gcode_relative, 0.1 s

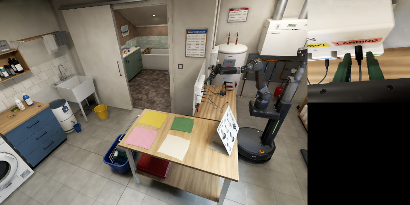R 742 123 344, 57 1 -82, 1 -100 0, 27. Base. Camera 601 1948 1252, 37 -74 -56, -92 -39 -9

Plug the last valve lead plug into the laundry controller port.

G91 G1 X-20.5 Y-2.1 Z8.1 A0.2 B0.1 C-2.7 S26.6
